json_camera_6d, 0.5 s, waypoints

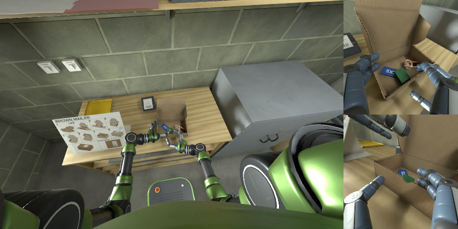R 1 158 905, -60 -56 57, 75 -64 16, 70, tips 0 -44 145, 12 43 147, -12 43 147. L -63 86 853, 52 -43 74, 84 42 -35, 90, tips 0 54 145, 12 -53 147, -12 -52 147. Base. Head -9 57. Camera 925, 0 -55 -84
{"right": {"position": [0.001, 0.158, 0.905], "rotation": [-0.278, -0.523, -0.806, 0.751, -0.641, 0.157], "gripper": 0.070, "thumb": [0.000, -0.044, 0.145], "index": [0.012, 0.043, 0.147], "middle": [-0.012, 0.043, 0.147]}, "left": {"position": [-0.063, 0.086, 0.853], "rotation": [0.163, -0.799, -0.579, 0.839, 0.421, -0.345], "gripper": 0.090, "thumb": [0.000, 0.054, 0.145], "index": [0.012, -0.053, 0.147], "middle": [-0.012, -0.052, 0.147]}, "base": [0.000, 0.000, 0.000], "head": [-0.151, 0.991]}

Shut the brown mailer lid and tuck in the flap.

{"right": {"position": [0.001, 0.145, 0.892], "rotation": [-0.273, -0.584, -0.765, 0.766, -0.613, 0.195], "gripper": 0.069, "thumb": [0.000, -0.044, 0.145], "index": [0.012, 0.043, 0.147], "middle": [-0.012, 0.039, 0.147]}, "left": {"position": [-0.056, 0.044, 0.817], "rotation": [0.264, -0.746, -0.612, 0.797, 0.526, -0.297], "gripper": 0.085, "thumb": [0.000, 0.052, 0.145], "index": [0.012, -0.051, 0.147], "middle": [-0.012, -0.050, 0.147]}, "base": [0.000, 0.000, 0.001], "head": [-0.149, 0.991]}
